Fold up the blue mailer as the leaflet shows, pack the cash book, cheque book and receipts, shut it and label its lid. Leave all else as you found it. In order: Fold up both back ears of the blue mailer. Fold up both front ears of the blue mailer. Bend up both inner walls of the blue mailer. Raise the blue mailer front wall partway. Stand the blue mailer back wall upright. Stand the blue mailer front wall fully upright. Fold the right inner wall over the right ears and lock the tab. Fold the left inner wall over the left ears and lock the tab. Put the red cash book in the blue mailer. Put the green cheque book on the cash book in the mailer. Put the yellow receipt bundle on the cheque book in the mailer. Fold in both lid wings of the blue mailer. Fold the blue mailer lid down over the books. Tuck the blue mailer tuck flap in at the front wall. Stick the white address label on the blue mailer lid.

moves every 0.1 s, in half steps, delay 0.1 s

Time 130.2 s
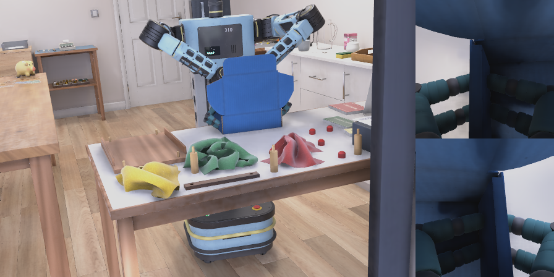C516 R505618687493578438404478484004t518493606i519514607m481511606r481490603e447531728 L559616698522582447403515482004t519507607i519487608m481491607r481511605e602529758

R510504460497492501500 L506500474496494498500
R513504455499492502500 L507500470496492498500
R513504455499492502500 L507500470498492499500
R509504462 L505500476498494499500
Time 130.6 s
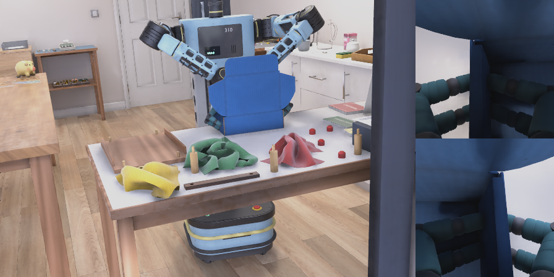C516 R506618682495578438404478481004t518494606i519514607m481511606r481490603e448531728 L560616694524581447403515479004t519508608i519487608m481491608r481511605e601530757

R507504472498494499500 L504500482498496499500
hold
R502504492
hold
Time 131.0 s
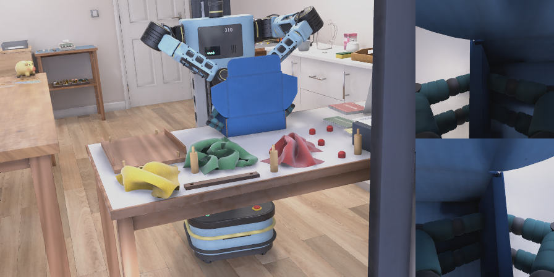C516 R508618676497578437405478478004t518494606i519514608m481511606r481490603e448532728 L561616691526581448404515476004t519508608i519487608m481491608r481511605e600530756

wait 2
R498502499t500504498i500493495m500495496r500503498 Lt500497498i500505497m500504497r500498499
Rt500499500i500499500m500501500r500500501 Lt500501500i500500499m500501500r500501500
R498500499t500498500i500502500m500502500r500498500 L497496501t500502500i500498500m500498500r500502500
R497492501501500498500t500496500i500504500m500504500r500496500 L497492501497500501500t500504500i500496500m500496500r500504500
R496468503506496483500t500490501i500506499m500506500r500492501 L498472504494498508500t500510500i500493500m500492500r500508501
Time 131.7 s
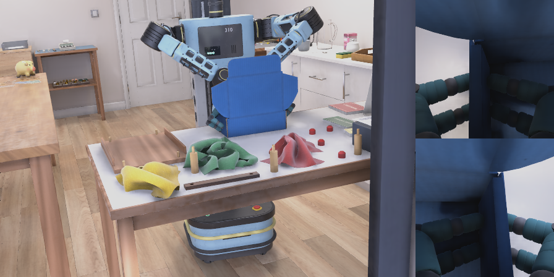C516 R508618676497578437405479477008t518492606i519516608m481513607r481489604e448532728 L561616691526581448404515476008t519509608i519485609m481489609r481513606e600530756

R497438507513492468500t500490502i500507500m500508501r500490504 L500450509491494518500i500493500m500492500r500509502
R498416508518492467500t500493502i500503501m500506502r500494504 L500426509495494524500t500506501i500497500r500504503
R496406509524498474500t500497502i500499501m500502502r500498504 L499414506504496524500i500501500m500498500r500500502e539458539
R483402516536512484500 L501416503517498519500
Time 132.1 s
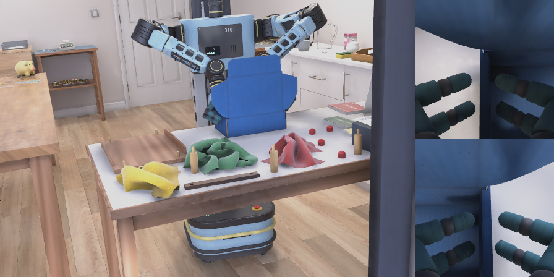C516 R508609677511582443404494474023t518482608i519522608m481520608r481481607e439528729 L561608692519582446404505473023t519518609i519479609m481481609r481520608e605527760

R462404533551528491500t500499501m500499501 L502424505530496516500r500499501
R433420561557550487500e444462529 L502434519537488520500
R407442584553572481500e422470538 L506444534538478523500
R388460600547588480500e406480548 L509456546537466524500
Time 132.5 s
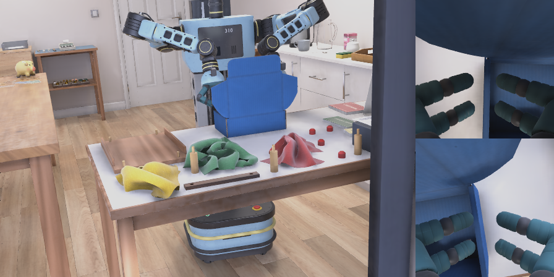C516 R501594683510593464401507492022t518481609i519519609m481519609r481481609e431521733 L561596693512591460405499469022t519519609i519481609m481481609r481519609e608521764

R379470606544598483500e400490556 L512464554535460523500
R378474608541602488500 L515470556534454523500
R378474608541604493500 L517472557535454519500
R378474608538604498500 L519474558536452517500
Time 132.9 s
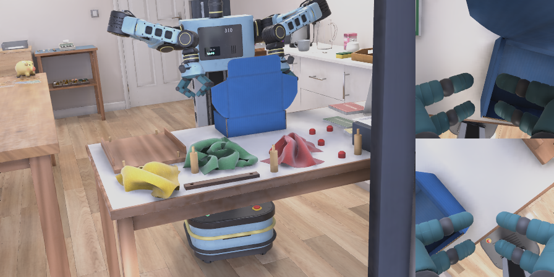C516 R481589700506598482412514546022t518481609i519519609m481519609r481481609e414519743 L563590702505598480415494448022t519519609i519481609m481481609r481519609e611520767

R383476601537600502500 L517476557535454515500
R416484575527572504500 L512482541526466510500
R453492544
R482498520509516504500
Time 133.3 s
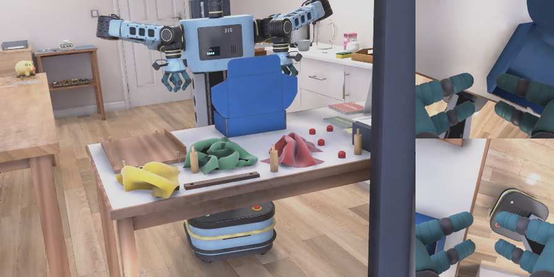C516 R465585715502600497445503584022t519481609i519519609m481519609r481481609e399522755 L565586710500600498429498430022t519519609i519481609m481481609r481519609e614520770

hold
hold
hold
hold
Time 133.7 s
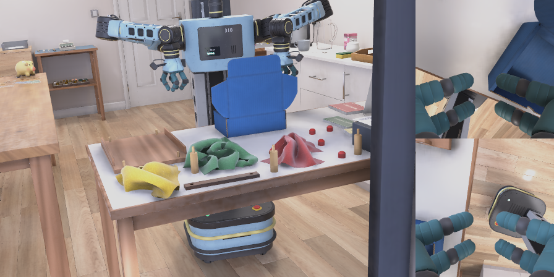C516 R463585716501600500449500586022t518481609i519519609m481519609r481481609e398523756 L566586711500600500430500429022t519519609i519481609m481481609r481519609e614520770

L501500503
R501498503 L503500504
L505502504
hold
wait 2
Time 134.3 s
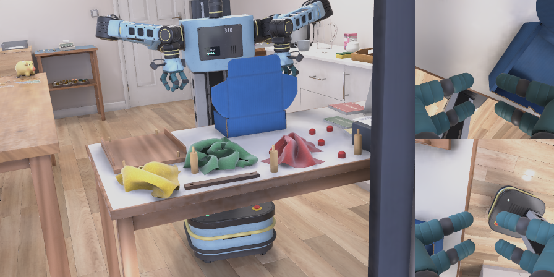C516 R463585716500600500449500586022t518481609i519519609m481519609r481481609e398523756 L566586711500600500430500429022t519519609i519481609m481481609r481519609e614520770

hold
Lt500502503i500498503m500498503r500502503
Lt500512513i500489513m500488514r500511513
Lt500527521i500471521m500471522r500528521
Lt500537518i500460519m500460519r500539519
